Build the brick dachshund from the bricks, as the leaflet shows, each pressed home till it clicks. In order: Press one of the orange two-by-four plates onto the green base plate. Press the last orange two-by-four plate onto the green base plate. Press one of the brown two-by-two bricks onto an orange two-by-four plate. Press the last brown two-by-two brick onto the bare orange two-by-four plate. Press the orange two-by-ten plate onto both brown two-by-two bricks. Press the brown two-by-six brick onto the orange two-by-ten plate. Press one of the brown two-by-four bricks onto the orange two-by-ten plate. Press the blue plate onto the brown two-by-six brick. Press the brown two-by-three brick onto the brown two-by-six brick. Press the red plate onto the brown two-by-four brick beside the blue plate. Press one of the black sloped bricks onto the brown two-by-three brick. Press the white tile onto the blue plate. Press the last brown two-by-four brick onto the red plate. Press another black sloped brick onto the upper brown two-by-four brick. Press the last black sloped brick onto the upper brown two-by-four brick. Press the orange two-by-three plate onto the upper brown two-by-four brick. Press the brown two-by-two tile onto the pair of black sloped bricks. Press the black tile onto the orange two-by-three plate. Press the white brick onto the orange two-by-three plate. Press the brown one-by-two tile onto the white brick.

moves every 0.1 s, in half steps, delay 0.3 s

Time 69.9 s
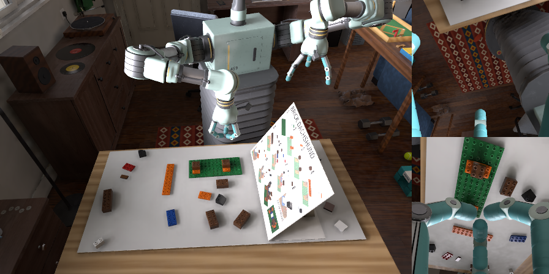C543 R509675437500600500480500402011t500487633i511506633m488506633e439602448 L590638480500600500404500474142t500582647i571459647m429459647e650594511

hold
hold
hold
hold
R473514498500510500500t500497500i503502500m497502500
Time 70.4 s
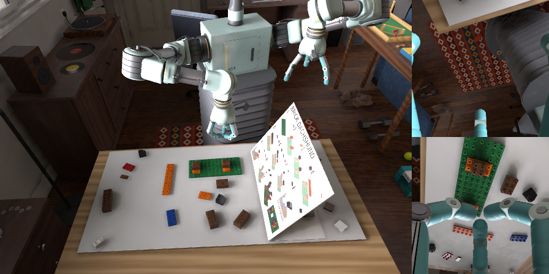C543 R508675437500600500480500402011t500487633i511506633m488506633e440602448 L590638480500600500404500473142t500582647i571459647m429459647e651594512

R449530491500524500500t500488501i510506500m490506500
R415550484500544500500t500481501i517510502m483510502
R393562478500562500500t500484502
R380570477500576500500i509505502
R375570477500584500500
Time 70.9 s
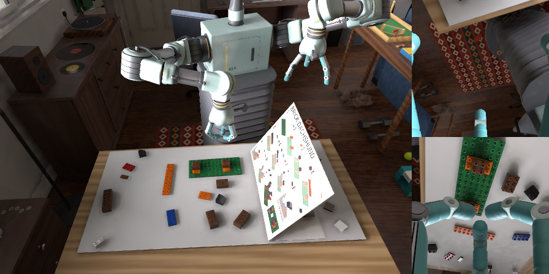C543 R503678436500600500473500404025t500479633i517510633m483510633e434605450 L590638480500600500404500474142t500582647i571459647m429459647e651594511

R378570478500588500500
R381568476498588501500
R381570476498588501500
R381568476498588501500
R384570477500582500500
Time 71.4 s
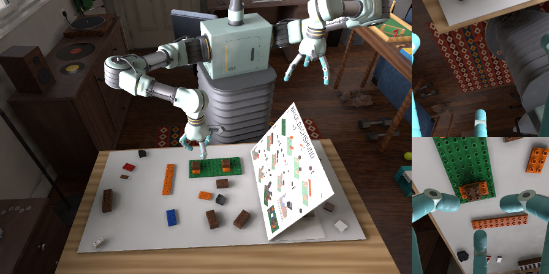C543 R476693431500600500422501438051t500466635i529517635m471516635e414617460 L589638480500600500404500474142t500582647i571459647m429459647e651594511

R389568480501574502500
R406564483501558502500
R425558486499544503500
R453552492498528501500
R477544497e500508500
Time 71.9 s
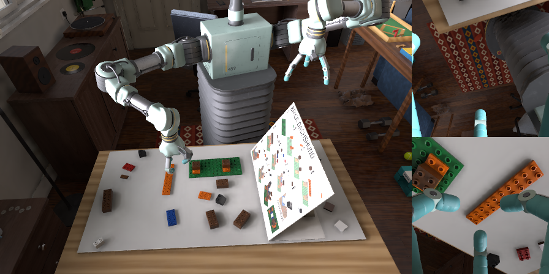C543 R455706427500600500401500486051t500466635i529517635m471517635e403627471 L589638480500600500404500474142t500582647i571459647m429459647e651594511

R494530500
hold
hold
hold
hold
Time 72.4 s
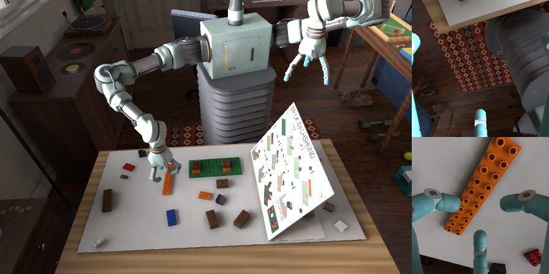C543 R446715425500600500400500503051t500466635i529517635m471517635e402630473 L589638480500600500404500474142t500582647i571459647m429459647e651594511

hold
hold
R503498503
hold
hold
R503500501
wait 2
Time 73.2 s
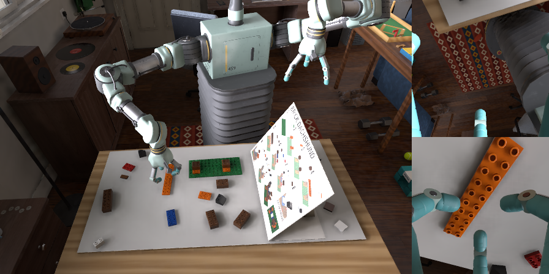C543 R447715425500600500400500502051t500466635i529517635m471517635e402630473 L589638480500600500404500474142t500582647i571459647m429459647e651594511

R503516501500502500500
R503530503
R503540503
R503538503
R501528502
R501518502
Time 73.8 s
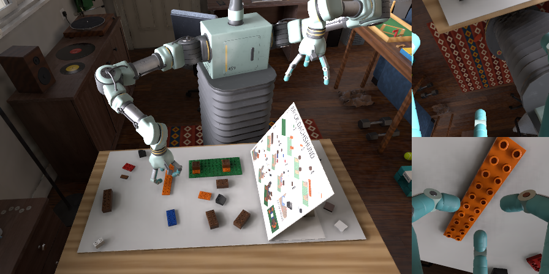C543 R447719425500600500400500503051t500466635i529517635m471517635e402631471 L589638480500600500404500474142t500582647i571459647m429459647e651594511

R501510502
L502502504
Rt500501498
Ri501500500
Rt500499501
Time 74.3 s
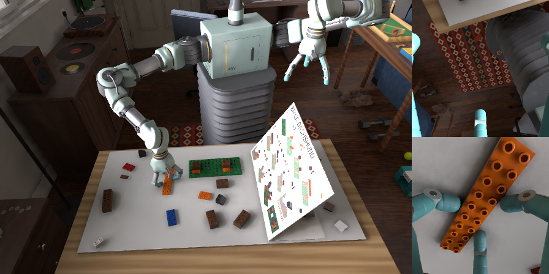C543 R447722425500600500400500503051t500466635i529517635m471517635e403632470 L589638480500600500404500474142t500582647i571459647m429459647e651594511

Rm499500501
Rt500501501i499499500m501499500
Rt500503499i496498499m504498499
Rt500506498i493496497m507496497
Rt500505498m507496497
Rt500505497i494496496m506496496
hold
Ri497497498m503497498
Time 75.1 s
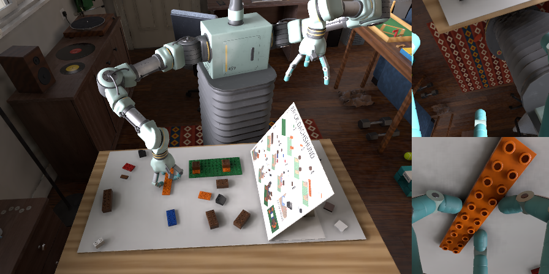C543 R447723425500600500400500503041t500470633i524514632m476514632e403632470 L590638480500600500404500473142t500582647i571459647m429459647e651594511

Rt500507499i496496499m504496499
Rt500505499i499497500m501497500
Rt500504499i500498500m500498500
Rt500503499i502498500m498498500
R499494503i502498501m498498501
R501484502t500502500m497499501
R503468503500496500500i502499501
R513454505500488500500
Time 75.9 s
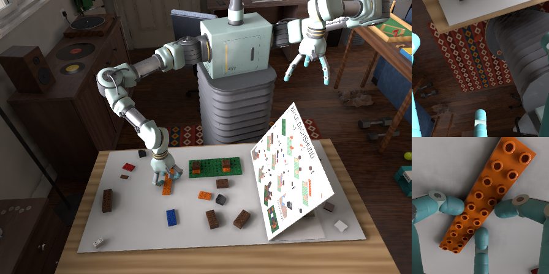C543 R447722425500600500400500503038t500471633i522514632m478514632e403632470 L590638480500600500404500474142t500582647i571459647m429459647e651594511

R535450511500466500500
R562454517500446500500
R578466521500428500500
R584476523500420500500t500501499e540472457
R581482522500416500500
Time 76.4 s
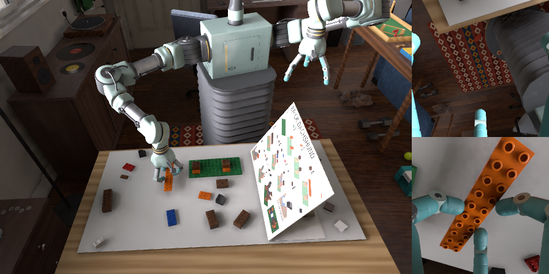C543 R453713427500600500401500483040t500471633i523514633m476514632e403629471 L589638480500600500404500474142t500582647i571459647m429459647e651594511

R577486524500416500500
R575486523500418500500
R572488522500418500500
R574488521500418500500
R576488520500416500500
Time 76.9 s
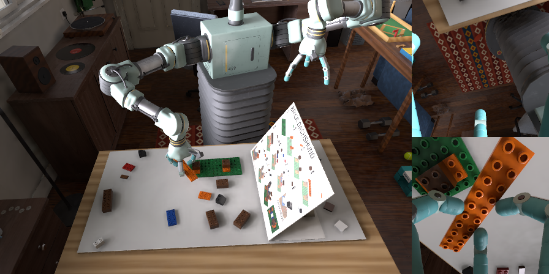C543 R468710430500600500424500435040t500471633i523514633m476514632e411624462 L590638480500600500404500474142t500582647i571459647m429459647e651594511

R579490523502416499500
R582490524501418497500
R580496525501428497500
R572504522499440498500
R553516517500460500500e557492470
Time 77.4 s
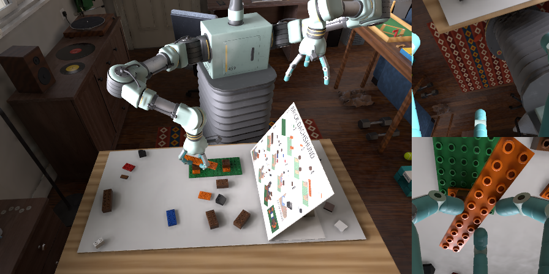C543 R486707434500600500480500402040t500471633i523514633m476514632e423621453 L590638480500600500404500474142t500582647i571459647m429459647e651594511

R530524509500476500500
R510520504
R501512502
hold
hold
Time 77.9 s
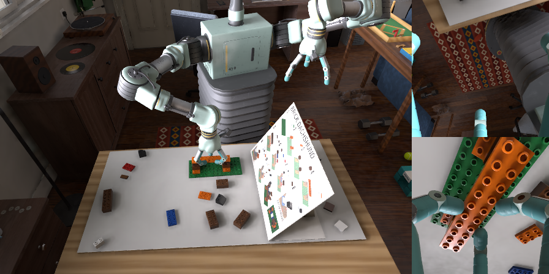C543 R494710437500600501504501400040t500471633i523514633m476514632e432620447 L590638480500600500404500473142t500582647i571459647m429459647e651594512

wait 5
R499502503
hold
hold
R498506501496500500500
R496510502491500499500
R496514502
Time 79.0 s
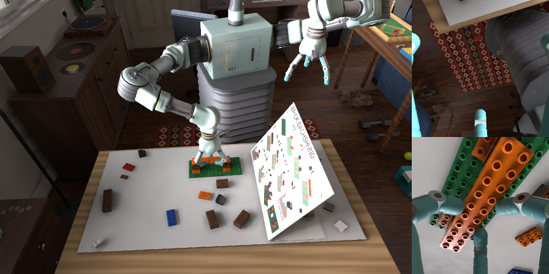C543 R494710437500600500504500400040t500471633i523514633m476514632e432620447 L590638480500600500404500474142t500582647i571459647m429459647e651594512

R498514501
R498512501
R498510501
hold
R499506503
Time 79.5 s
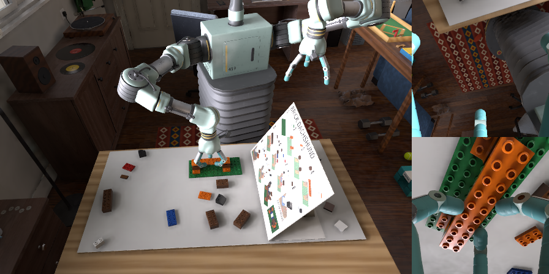C543 R494712436501600497504497400040t500471633i523514633m476514632e432621447 L590638480500600500404500474142t500582647i571459647m429459647e651594512

hold
R502506504
hold
R502506504
R499506503
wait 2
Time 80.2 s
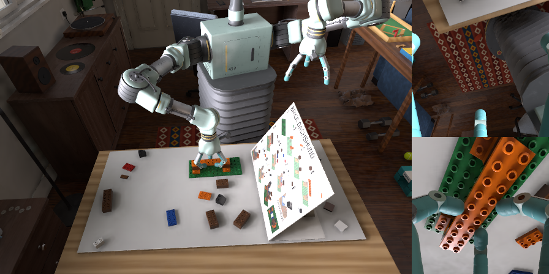C543 R494713436501600497504497400040t500471632i524514633m476515633e432622447 L590638480500600500404500474142t500582647i571459647m429459647e651594511

R499504503498500501500
R502504504
R501504502
R501504502497498499500
R501504502
R502504504
hold
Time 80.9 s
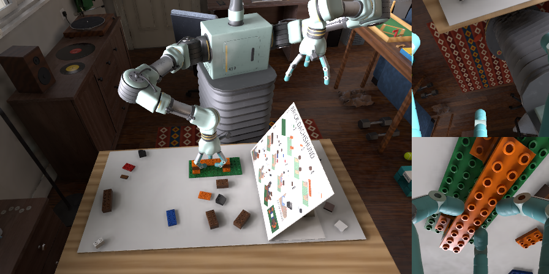C543 R494713436500600496504496400040t500471632i524514633m476515633e432622447 L590638480500600500404500474142t500582647i571459647m429459647e651594511

R502504506500502500500
R500504504
R498504505500500500500
R497504503
R496504502
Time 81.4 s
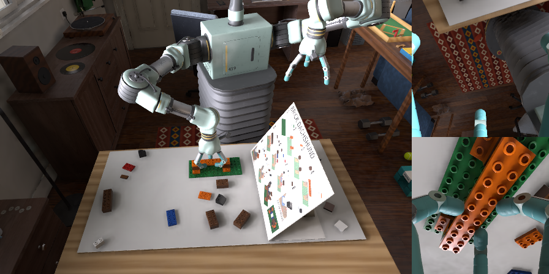C543 R494713436501600495504495400040t500471632i523515633m476515633e432622447 L590638480500600500404500474142t500582647i571459647m429459647e651594511

hold
R497504499500502500500
R499504498
R502504499498500501500
hold
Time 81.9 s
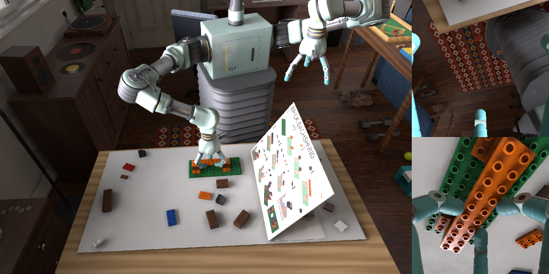C543 R494713436501600496504496400041t500471632i524514633m476515633e432622447 L590638480500600500404500474142t500582647i571459647m429459647e651594512

R501504502
R499504503500500500500
R499506503
hold
hold
hold
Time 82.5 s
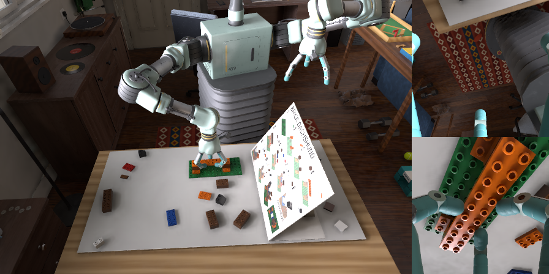C543 R494713436501600495504495400041t500471632i524514633m476514633e432622447 L590638480500600500404500474142t500582647i571459647m429459647e651594511

Rt500501500i500499500m500499500
R499502503t500500501i499500500m500499500
Rt500498500i501501500m499501500
Rt500497500i503502500m497502500
R501496502503500501500t500496502i504502501m496502502
R501488502504500500500t500497501i505502502m496502502
R503482501507500501500t500498501m497501502
R501482502507500501500
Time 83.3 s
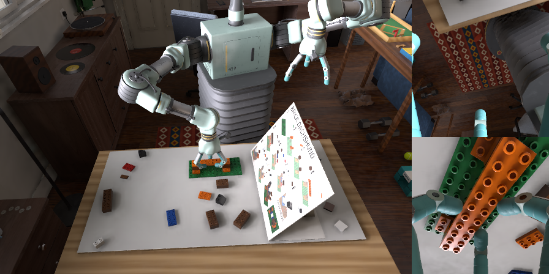C543 R494713436500600496504496400047t500468633i526516633m473516634e432622447 L590638480500600500404500474142t500582647i571459647m429459647e651594511

hold
hold
hold
hold
R486500504500494500500t500510499i493495498m507496498
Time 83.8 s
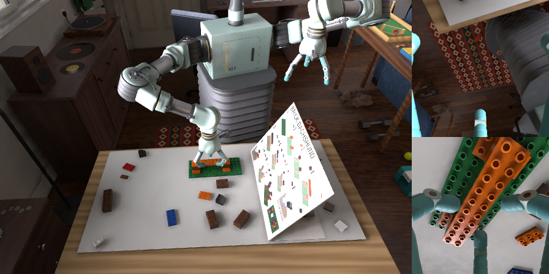C543 R494710436500600500504500400052t500466634i529517635m471517635e432620447 L590638480500600500404500474142t500582647i571459647m429459647e651594512

R475500506500488500500t500513499i490494498m510494498
R464500507500484500500e467502519
R460502508500482500500t500508499i490494499m509494499e459512522
R460502508500482500500t500506500i490494500m510494500
R460502508500482500500t500504500i495497500m505497500
R462502507500482500500t500502500i496498499m505498499
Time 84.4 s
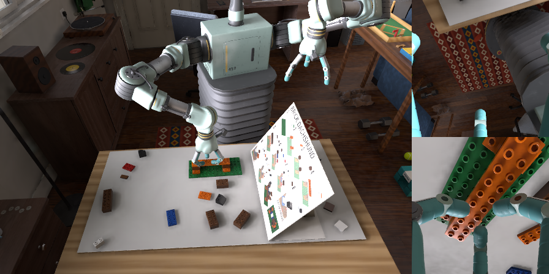C543 R489710437500600500512500401027t500480633i519511633m481511633e428621450 L590638480500600500404500474142t500582647i571459647m429459647e651595512

R462502507500482500500t500503500i498499500e464506524
R462502507500482500500t500501500i499500500m501500500e461510525
R464502507500482500500t500502499i496498498m504497498e465516526
R472504505t500502500i499500500m500499500e475508519
R486510504t500502499i497498498m503498498
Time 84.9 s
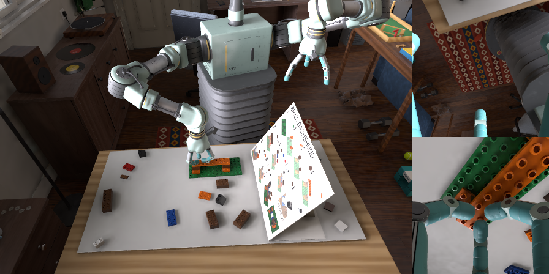C543 R480710439500600500526500403012t500485633i512507633m488507633e419623455 L590638480500600500404500474142t500582647i571459647m429459647e651594511

R497512503t500501501i501500501m499501501
R501514502
R501518502
R501520502
R499524503t500500499
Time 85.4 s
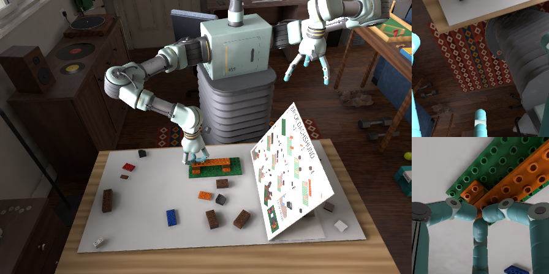C543 R478712439500600500530500405008t500487633i510506632m490506632e416625457 L590638480500600500404500473142t500582647i571459647m429459647e651595512

R499524503i502502502m498502502
R497522503i503502503
R497518503i503503504
R497502503t500501500i504503505m497503505
R504484505i504503504m497503504
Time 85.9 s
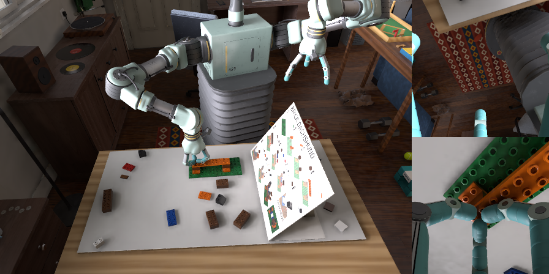C543 R478713439500600499530499405007t500486632i509505629m490505630e417625457 L590638481500600500404500474142t500582647i571459647m429459647e651595512

R537478506t500503499i500500502m501501501
R579476508t500503498i497498498m503499498
R613484511t500499500i500499500m500499500
R627494513t500498501i501501501m499500501
R631500512
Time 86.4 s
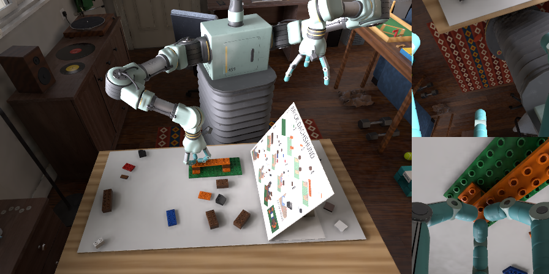C543 R485710439500600500530500405006t500489631i509505631m491506631e420624454 L589638480500600500404500473142t500582647i571459647m429459647e651595512

R622502511m499501501
R586506507
R544508505
R512512503
R499514503
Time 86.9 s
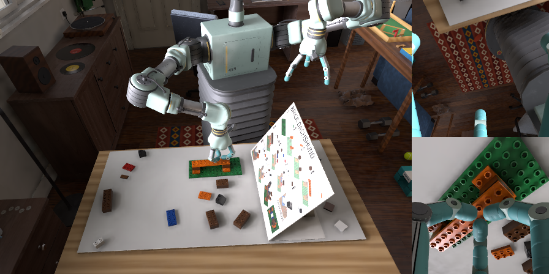C543 R508709440500600500530500405009t500487632i511507632m489506633e443624442 L590638480500600500404500474142t500582647i571459647m429459647e651595512

R498516501
R498516501
R499518503
R499520503
R499524503i501500501
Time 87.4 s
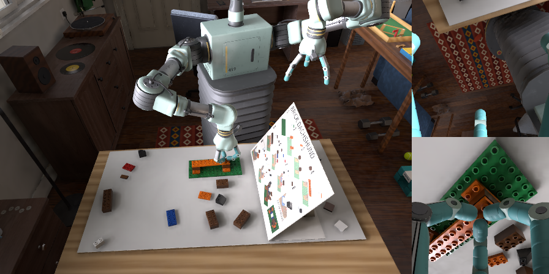C543 R509712440500600500530500404009t500487632i511506632m489506632e445626441 L590638480500600500404500474142t500582647i571459647m429459647e651595512

R498524501m499501501
R496522502i502501502
Ri503501503m498503503
Ri503502505m497503505
R495516504i504502505
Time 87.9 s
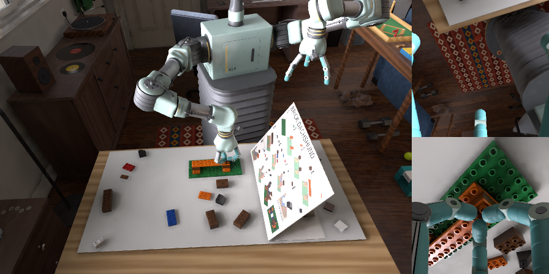C543 R510713440501600499530499404007t500487633i509505629m490505629e445627441 L590638481500600500404500474142t500582647i571459647m429459647e651595512

R495506504i504502506m497504506
R495492504i505502507m496504507
R494478502i505502507m496505507
R496466502i505502505m495504505
R492458497m498502502
R488454492i499500497m501498497
R488468492i497499497
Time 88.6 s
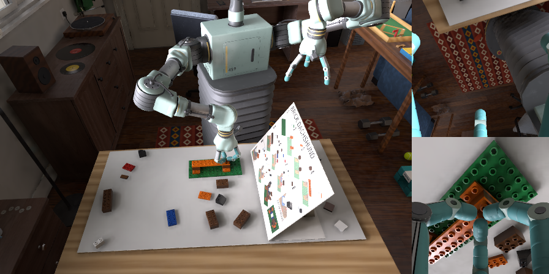C543 R510711440500600500530500404012t500487633i513507636m488508636e445625441 L590638480500600500404500473142t500582647i571459647m429459647e651595512

R493482494i498499497m502498497
hold
hold
hold
hold
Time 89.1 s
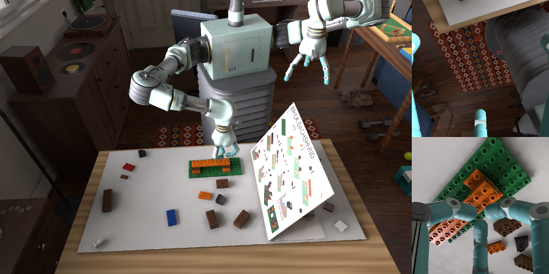C543 R508704439500600500530500405011t500487632i512507633m488507633e442621442 L590638480500600500404500474142t500582647i571459647m429459647e651595512

R481490497500522500500t500491500i507504500m493504500
R461480490500546500500t500483501i514508500m485508500
R441478484500570500500t500480504i520512507m479512507
R429486482498580501500t500480512i520512513m480512513
R428496483498586501500t500485512
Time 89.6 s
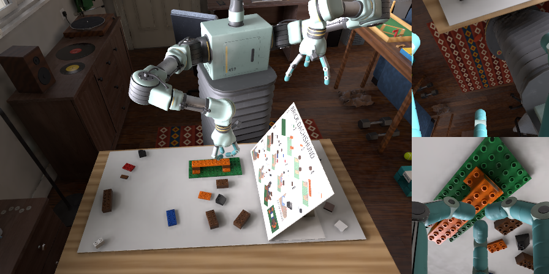C543 R505702438500600500515500401033t500475633i521512633m479512633e440620444 L590638480500600500404500474142t500582647i571459647m429459647e651595512

R429500482500588500500i508504507m492504507
R434504482500590500500m497501502
R437504483500590500500t500498501
R441504484500588500500t500499500
R442504486501588502500t500499500
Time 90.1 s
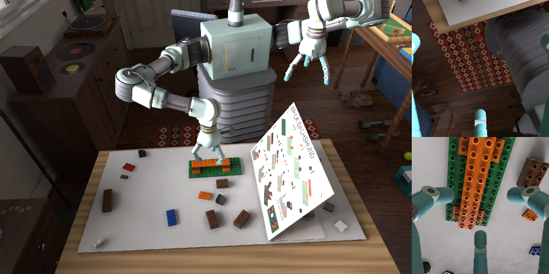C543 R491701434500600500461500408073t500457647i539522647m461522646e426623451 L590638480500600500404500474142t500582647i571459647m429459647e651595512

R444504485501588502500e460504528
R444504485499590503500
R446502486498590501500
R447504488498588501500
R449504487500588500500
